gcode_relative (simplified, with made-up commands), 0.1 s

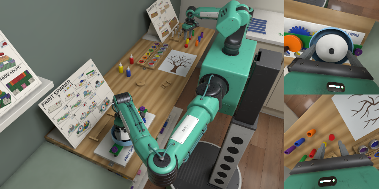R 429 -631 90, 0 0 -100, 43 90 0, 45. L 415 413 96, 0 0 -100, 0 100 0, 107. Base. Camera 0 1052 1050, 33 -66 -68, -90 -44 0

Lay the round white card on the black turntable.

T2 G91 G1 X0.1 Y-0.8 Z-0.5 A0.0 B0.0 C0.0 S110.0
